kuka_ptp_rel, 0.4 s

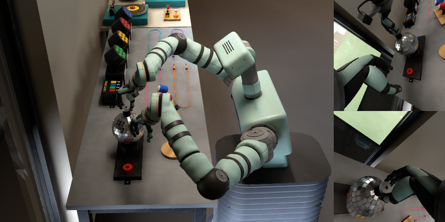R joints 134 36 -87 79 128 -122 141, 578 -13 241, -2 -1 -100, 86 -52 -2, 29, tips 13 18 105, 21 60 106, 4 59 106. L joints 95 79 -41 112 127 -96 51, 510 187 253, 0 0 -100, -78 62 -1, 44, tips 13 -11 104, 20 -67 106, 5 -68 105. Torso joints 141. Base. Camera 428 1316 1149, 0 -82 -57, -100 2 -1

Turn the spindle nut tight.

R: PTP_REL {A1 -17.77, A2 8.46, A3 23.46, A4 9.67, A5 -16.36, A6 17.75, A7 -52.41}
R: GRIP(34.2)
R: SET_thumb({thumb_x 0.2, thumb_y 1.0, thumb_z 0.2})
R: SET_index({index_x -0.9, index_y 1.5, index_z -0.2})
R: SET_middle({middle_x 0.5, middle_y 2.1, middle_z -0.5})
L: PTP_REL {A1 -0.19, A2 0.17, A3 0.11, A4 0.06, A5 0.02, A6 0.13, A7 -0.17}
